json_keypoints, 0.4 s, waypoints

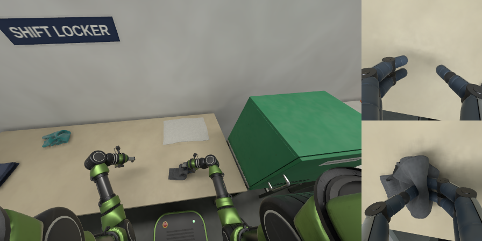R 427 -75 840, 9 36 -93, -22 -90 -37, 7, tips 0 -12 142, 12 12 145, -12 13 145. L 467 318 953, 26 1 -97, 21 -98 5, 45, tips 0 32 146, 12 -30 147, -12 -31 147. Base. Head -5 48. Camera 111 -6 1732, 67 -6 -74, -9 -100 0
{"right": {"points": [416.0, -118.8, 951.6, 429.7, -63.3, 845.3, 423.7, -87.5, 835.2], "thumb": [0.0, -11.7, 142.1], "index": [11.5, 11.9, 144.6], "middle": [-11.5, 12.7, 145.0]}, "left": {"points": [436.0, 316.7, 1068.5, 473.9, 286.1, 954.1, 460.1, 349.7, 951.1], "thumb": [0.0, 31.9, 145.7], "index": [11.5, -30.3, 146.7], "middle": [-11.5, -30.6, 146.8]}, "base": [0.0, 0.0, 0.000], "head": [-0.087, 0.838]}

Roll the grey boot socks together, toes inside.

{"right": {"points": [423.1, -89.2, 969.1, 430.2, -63.4, 851.7, 425.5, -82.7, 848.9], "thumb": [0.0, 7.5, 132.3], "index": [11.5, -3.3, 138.0], "middle": [-11.5, -4.6, 137.4]}, "left": {"points": [436.0, 316.6, 1068.5, 473.9, 285.9, 954.1, 460.1, 349.7, 951.1], "thumb": [0.0, 31.4, 145.8], "index": [11.5, -30.5, 146.7], "middle": [-11.5, -30.4, 146.8]}, "base": [-0.1, 0.0, 0.000], "head": [-0.085, 0.838]}
